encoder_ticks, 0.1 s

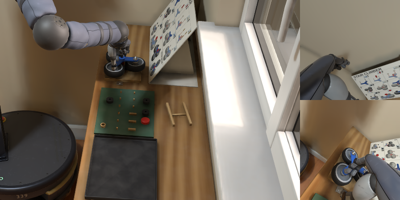R joints 36 68 -68 110 91 -40 -50, 393 -235 858, 1 0 -100, 25 97 1, 44, tips 15 17 124, 24 75 126, 6 76 125, -10 40 66, -21 39 59. L joints 87 -7 -36 71 26 -115 41, 610 -23 1313, 0 0 -100, -100 0 0, 96, tips 15 12 123, 21 -106 124, 4 -106 125, -13 -107 122, -28 -104 102. Torso joints 782. Camera 111 -1605 1815, 24 74 -63, 97 -24 8
2454,2821,1269,3294,3081,1593,1474,44,15,17,124,24,75,126,6,76,125,-10,40,66,-21,39,59,3039,1973,1634,2860,2343,738,2516,96,15,12,123,21,-106,124,4,-106,125,-13,-107,122,-28,-104,102,782

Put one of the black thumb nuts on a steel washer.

2428,2850,1291,3223,3242,1520,1206,39,15,20,124,24,73,125,6,74,125,-10,40,66,-21,39,59,3039,1973,1633,2859,2343,739,2516,96,15,12,123,21,-106,124,4,-106,125,-13,-107,122,-28,-104,102,782
